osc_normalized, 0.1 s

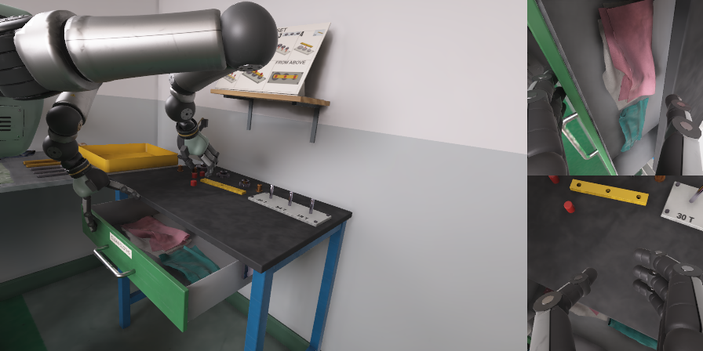R 517 -221 934, 58 16 -80, 26 -97 0, 45, tips 0 -32 145, 23 31 146, 0 31 147, -23 30 147. L 338 -40 784, 47 -23 -85, 76 -39 52, 126, tips 0 76 145, 23 -74 146, 0 -70 148, -23 -74 147. Base. Camera -159 -790 1153, 87 43 -25, 47 -88 11

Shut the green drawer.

[0.000, 0.000, 0.000, 0.000, 0.000, 0.000, 0.29, 0.000, 0.000, 0.000, 0.000, 0.000, 0.000, 0.000, 0.000, 0.000, 0.000, 0.000, 0.000, 0.039, -0.013, -0.001, -0.017, -0.037, -0.001, -1.00, 0.000, 0.000, 0.000, 0.000, 0.000, 0.000, 0.000, 0.000, 0.000, 0.000, 0.000, 0.000, 0.000, 0.000, 0.000]
